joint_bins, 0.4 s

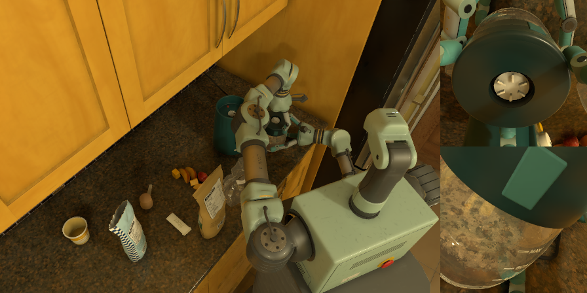R joints 15 7 9 93 95 -75 47, 588 -133 974, 64 75 -15, 76 -65 0, 126, tips 0 -102 136, 45 34 146, -45 32 147. L joints 96 -13 -106 44 -104 99 -144, 574 -107 1055, 0 0 -100, -98 -18 0, 97, tips 0 56 147, 53 -26 145, -44 -34 146. Torso joints 469. Base. Camera -235 461 2105, 57 -24 -78, -38 -93 1

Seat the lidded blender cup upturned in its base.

128 128 128 128 128 128 128 241 128 122 123 124 123 128 129 121 127 128 128 128 128 128 128 128 147 128 128 128 127 125 129 124 131 129 128 128 128 128
